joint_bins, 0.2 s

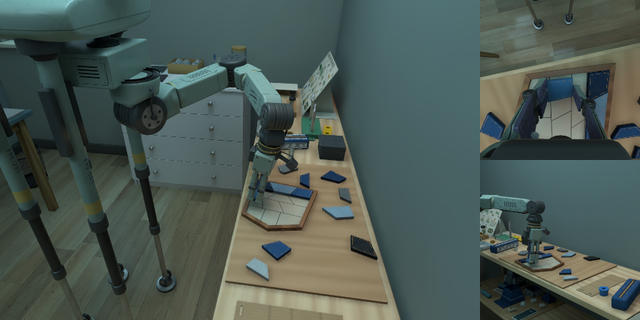R joints -62 97 89 128 76 91 -56, 567 -9 57, -16 2 -99, 16 99 0, 44. Torso joints 572. Base. Camera 655 -728 608, -17 83 -53, 98 20 0

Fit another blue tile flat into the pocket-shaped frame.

126 128 128 130 129 127 125 83 128 128 128 128
